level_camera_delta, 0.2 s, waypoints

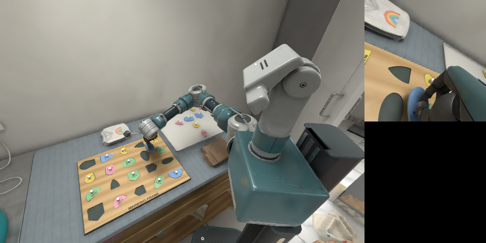R -178 662 667, 1 100 0, -22 0 98, 1, tips 15 35 125, 16 59 126, 6 45 65, -10 42 58, -22 41 52. Base. Camera 735, 1 60 80, 100 -2 0

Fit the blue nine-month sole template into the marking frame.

R473509476500507500499t501508498i501492498m500499500r500499500l501500500 B500500500
